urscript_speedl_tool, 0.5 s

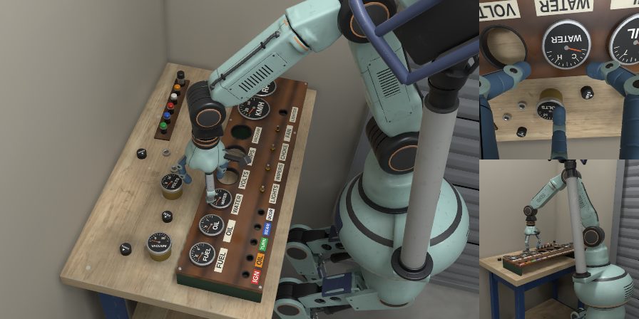R -28 986 778, 0 100 0, -73 0 -68, 70, tips 0 -44 147, 37 21 147, -37 21 147. Camera 1084, 4 75 66, 100 -5 0

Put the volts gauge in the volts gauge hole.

speedl(in_tool([-0.164, 0.054, 0.052, -0.01, 0.00, -0.02]), a=5)
rq_move(124)
set_thumb([0.000, 0.000, 0.000])
set_index([0.000, 0.000, 0.000])
set_middle([0.000, 0.000, 0.000])
